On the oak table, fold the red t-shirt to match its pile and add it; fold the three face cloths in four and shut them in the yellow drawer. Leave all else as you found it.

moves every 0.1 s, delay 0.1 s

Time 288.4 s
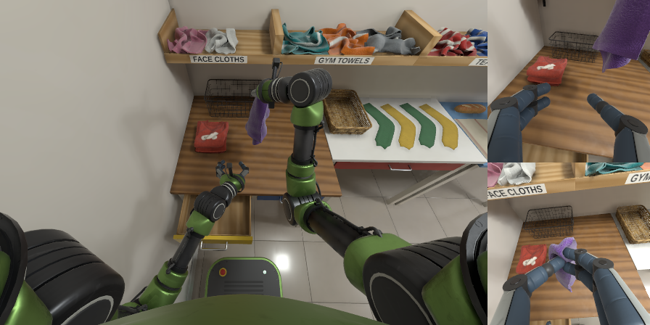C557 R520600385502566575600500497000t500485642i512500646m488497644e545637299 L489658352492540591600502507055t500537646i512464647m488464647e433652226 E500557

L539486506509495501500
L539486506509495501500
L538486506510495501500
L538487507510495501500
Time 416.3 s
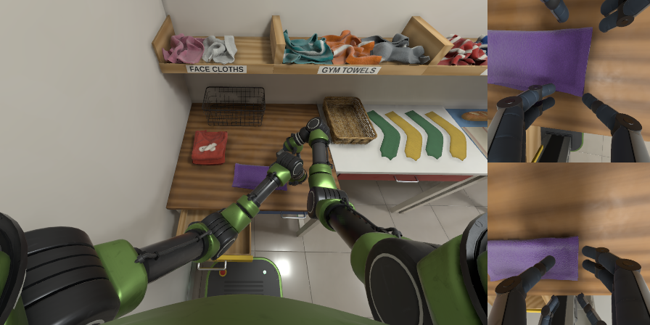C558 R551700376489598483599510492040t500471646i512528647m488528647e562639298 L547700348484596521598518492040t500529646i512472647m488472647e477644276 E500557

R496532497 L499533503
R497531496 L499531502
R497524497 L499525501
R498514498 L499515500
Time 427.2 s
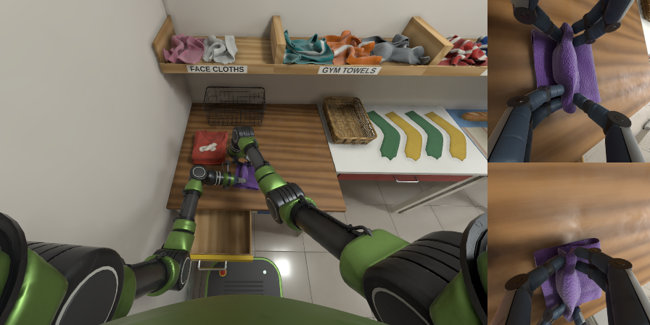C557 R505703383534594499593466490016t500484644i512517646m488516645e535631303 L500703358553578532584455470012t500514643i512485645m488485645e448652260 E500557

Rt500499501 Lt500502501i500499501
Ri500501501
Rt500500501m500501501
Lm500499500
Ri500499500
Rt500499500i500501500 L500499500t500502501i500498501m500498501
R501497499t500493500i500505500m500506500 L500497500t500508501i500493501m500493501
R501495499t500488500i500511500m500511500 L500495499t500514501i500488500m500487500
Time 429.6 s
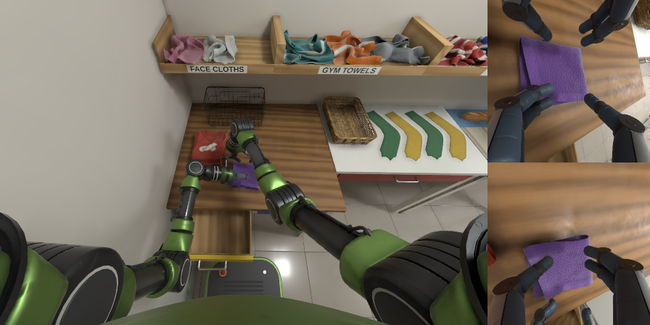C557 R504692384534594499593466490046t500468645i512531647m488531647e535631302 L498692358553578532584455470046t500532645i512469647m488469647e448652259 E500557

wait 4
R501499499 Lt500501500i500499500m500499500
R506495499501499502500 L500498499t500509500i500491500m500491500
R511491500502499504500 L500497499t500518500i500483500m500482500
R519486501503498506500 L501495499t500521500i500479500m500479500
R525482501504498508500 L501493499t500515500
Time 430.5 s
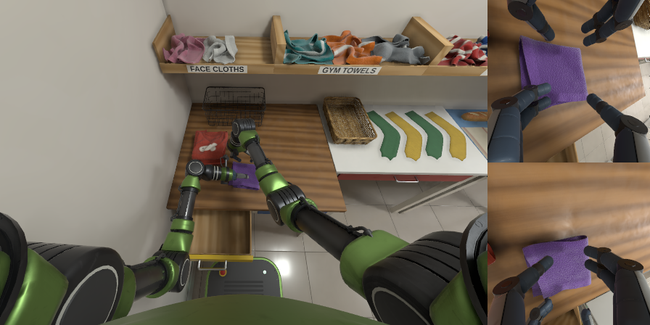C557 R505691384532595501594468490046t500468645i512531647m488531647e536633301 L498692359553578532584455470060t500539646i512462647m488463647e448652259 E500557

R532479500505497510500 L501492499
R536479499505497512500 L500492499
R538480498507496511500 L501493500499499502500
R539481497508497509500 L501493500497499504500
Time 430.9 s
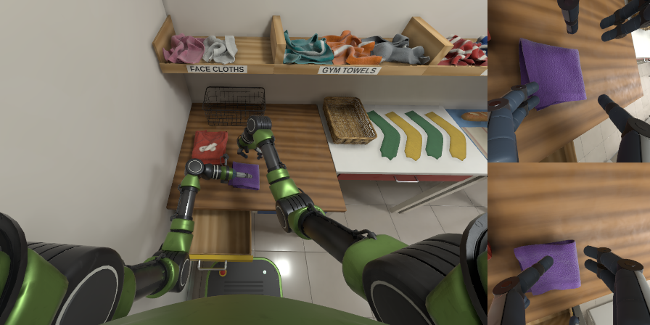C557 R515684384521598507598479492046t500468645i512531647m488531647e544638296 L498690358553578532584455470089t500554646i512447647m488448647e448652259 E500557

R540483496509497506500 L503493501496498506500
R541485494510498505500 L503493502495497508500
R541487492510498505500 L505493504495497508500
R541487490510498505500 L505494505495497509500
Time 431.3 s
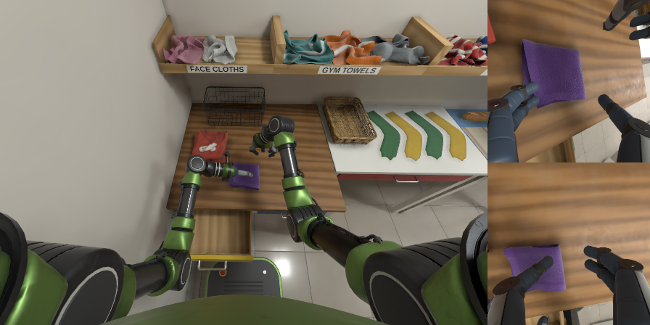C557 R529678384511598518599490494046t500468645i512531647m488531647e551643289 L499688359547583530588460474090t500554646i512447647m488447647e448652261 E500557

R541488490511497504500 L506494506495497509500
R541489490511497504500 L506495506495497509500
R541490489511498504500 L506496506495497508500
R541489488510498504500 L506497506495497508500
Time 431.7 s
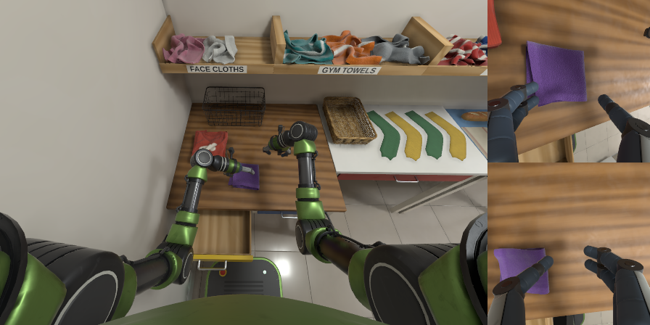C557 R543674381505595531600496496046t500468645i512531647m488531647e557647280 L500686361536589526593468480090t500554646i512447647m488447647e450651265 E500557

R540490487511499502500 L505498506495497509500
R539490486511500501500 L506498507494497510500
R539491485511500500500 L506499507494497511500
R538491484511500499500 L506499507495497511500
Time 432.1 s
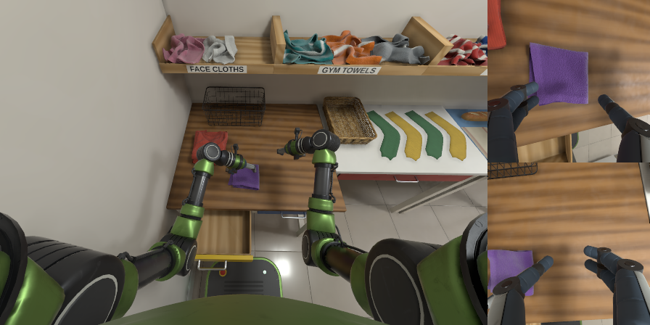C557 R557671377501590544600500498046t500468645i512531647m488531647e561649272 L502685364526594521596477485090t500554646i512447647m488447647e452650271 E500557

R538492482511500499500 L506500506495497511500
R537492480511500499500 L506501506495497511500
R535493480510500500500 L506501507495498510500
R532494482509500500500 L505501506495498509500
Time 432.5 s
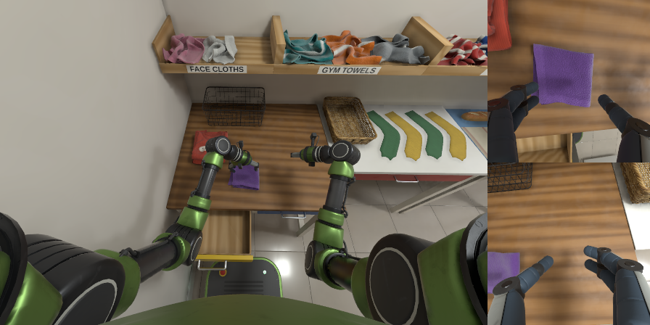C557 R571668371501583555600500498046t500468645i512531647m488531647e562651263 L504686366512598515599490490090t500554646i512447647m488447647e456647278 E500557

R525496485508500499500 L504501505496498508500
R518496488506501499500 L503500504498499506500
R510498492 L501500502499499503500
hold
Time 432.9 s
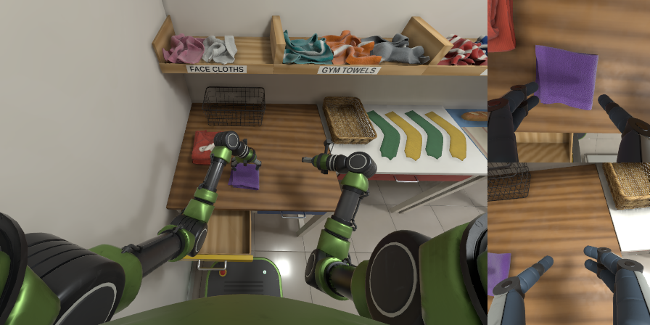C558 R575671362501577564600500499046t500468645i512531647m488531647e558657253 L500691363501599510600500493090t500554646i512447647m488447647e455649278 E500557

hold
hold
L500500499
hold
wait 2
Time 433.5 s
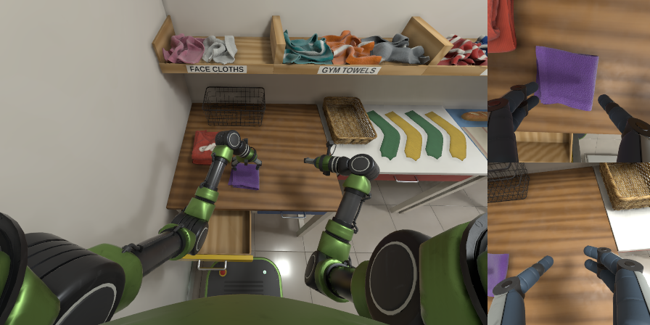C557 R582666365502577564600500497046t500468645i512531647m488531647e562652256 L506687369500599510600500493090t500554646i512447647m488447647e459645284 E500557

hold
L499503499
L498507500
L498513501500501500500
L498517502
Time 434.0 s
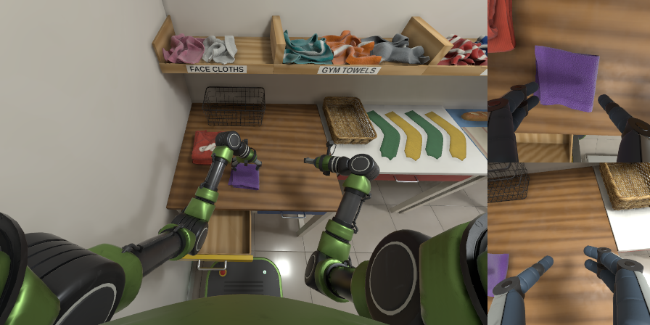C557 R582666365502577564600500497046t500468645i512531647m488531647e562652256 L506688369500599510600500493090t500554646i512447647m488447647e459645284 E500557

L498521502
L498524502500501500500
R499499499 L498525501
L498525501
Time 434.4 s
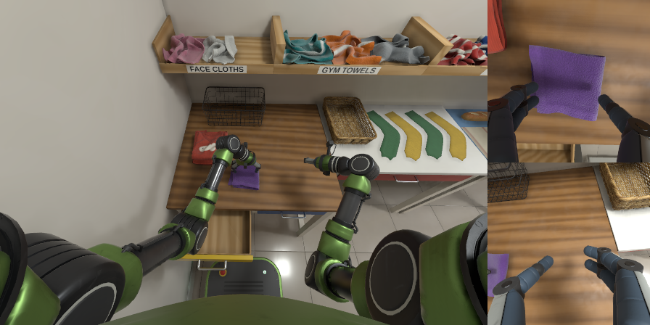C557 R582666365502577564600500497046t500468645i512531647m488531647e562652256 L505696370500600510600500491090t500554646i512447647m488447647e459645284 E500557

L499524500
L499522499
L500517499
L499513499
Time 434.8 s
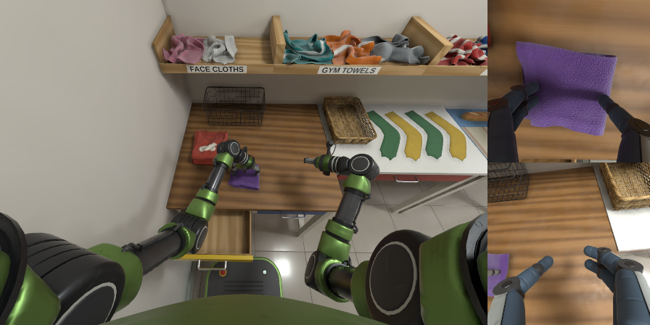C557 R582666365502577564600500497046t500468645i512531647m488531647e562652256 L505705370500600510600500491090t500554646i512447647m488447647e459644284 E500557

hold
hold
L499502499500501500500
hold
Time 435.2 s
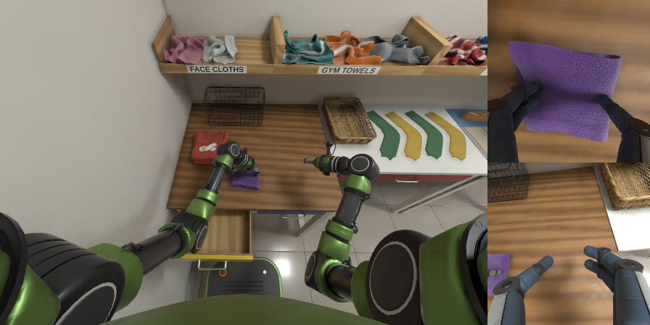C557 R582666365502577564600500497046t500468645i512531647m488531647e562652256 L505707370500599510600501491089t500554646i512447647m488447647e459644285 E500557

hold
L499502499500500500500t500496500i500504500m500504500
Lt500495500m500505500
Li500504500m500505500
Lt500495500i500505500m500506500
Lt500495500i500505500
Lt500494500i500505500m500506500
Lt500494500i500505500m500506500
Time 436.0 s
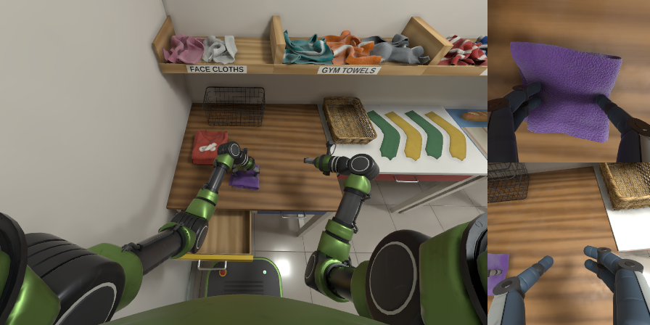C557 R582666365502577564600500497046t500468645i512531647m488531647e562652256 L505707371500599510600501491081t500550645i512451647m488451646e459644285 E500557

Lt500494500i500505500
Lt500494500i500505500m500506500
Lt500494500i500505500m500506500
Lt500494500i500505500m500506501
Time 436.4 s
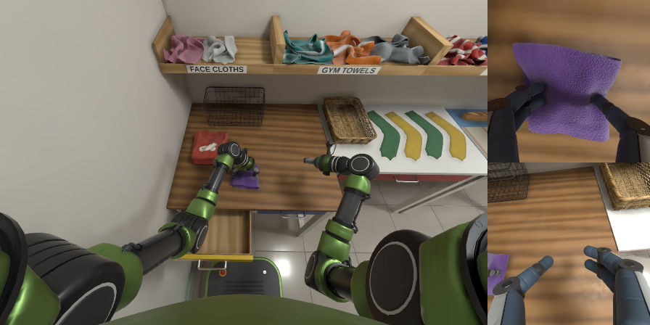C557 R582666365502577564600500497046t500468645i512531647m488531647e562652256 L505707371500599510600501491073t500545645i512455646m488454646e459644285 E500557

Li500505500m500506501
Lt500495500i500505500
Lt500495500i500505500m500505500
Lt500495500i500505500m500505500
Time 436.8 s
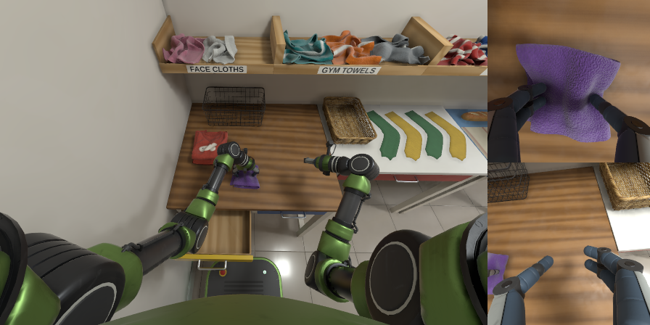C557 R582666365502577564600500497046t500468645i512531647m488531647e562652256 L505707371500599510600501491065t500540645i512459646m488458646e459644285 E500557

Lt500495500i500505500m500505500
Lt500495500i500505500m500505500
Lt500495500i500505500m500505500
Lt500495500i500505500m500505500
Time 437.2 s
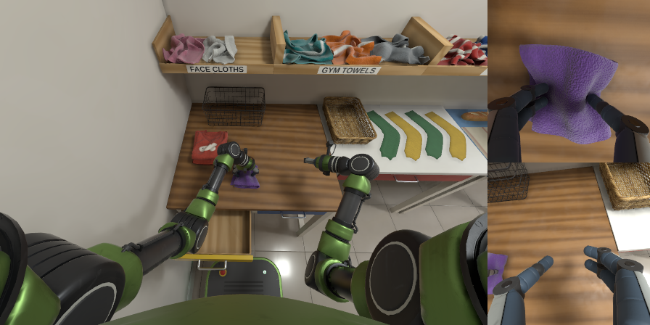C557 R582666365502577564600500497046t500468645i512531647m488531647e562652256 L505707371500599510600501491057t500536645i512462646m488461646e459644285 E500557

Lt500495500i500505500m500505500
Li500505500m500505500
Lt500495500i500505500
Li500505500m500505500
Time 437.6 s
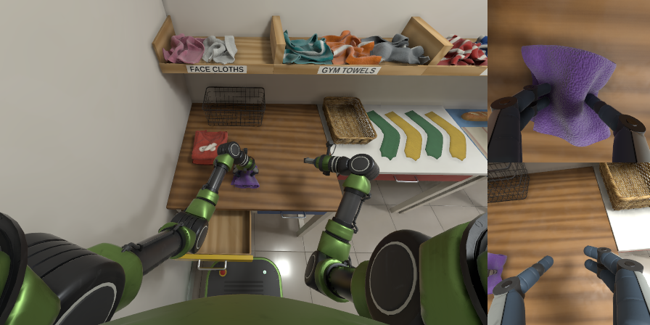C557 R582666365502577564600500497046t500468645i512531647m488531647e562652256 L505707371500599510600501491050t500532645i512466647m488465646e459644285 E500557

Lt500495500i500505500
Lt500495500i500505500m500505500
Li500505500
Lt500495500i500505500m500504500
Lt500495500i500505500m500504500
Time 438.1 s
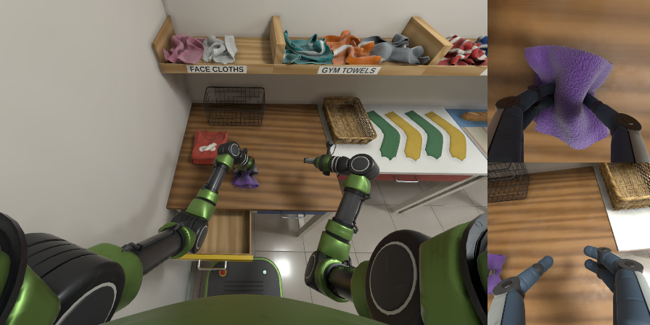C557 R582666365502577564600500497046t500468645i512531647m488531647e562652256 L505707371500599510600501491040t500527645i512471647m488469646e459644285 E500557

Lt500495500i500506500m500504501
Lt500495500m500504501
Lt500495500i500506500m500505501
Lt500499500i500507500m500506500
Li500507499m500506499
Li500508499m500507499
Li500508499
L500502498
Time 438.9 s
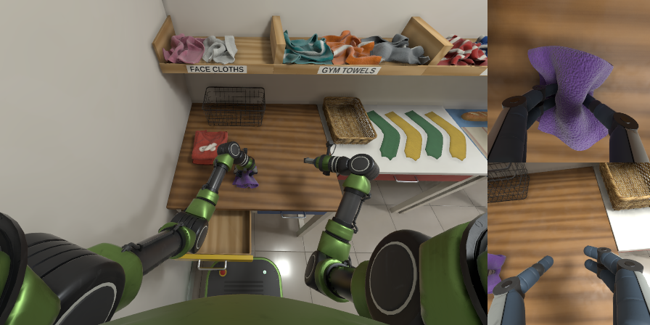C557 R582666365502577564600500497046t500468645i512531647m488531647e562652256 L505707371500599510600501491032t500526646i512478647m488475647e459644285 E500557

Li500507499m500505500
Li500503499m500505500
Li500502499m500505500
Lm500506500
hold
Lm500507499
Lt500487496i500511497m500510497
Lt500475490i500520493m500519493
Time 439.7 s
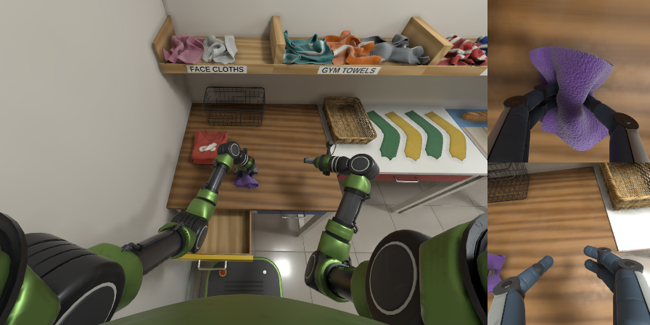C557 R582666365502577564600500497046t500468645i512531647m488531647e562652256 L505707371500599510600501491030t500526646i512478647m488479647e459644285 E500557

Lt500467484i500527489m500525489
Lm500523490
hold
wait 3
L499494498
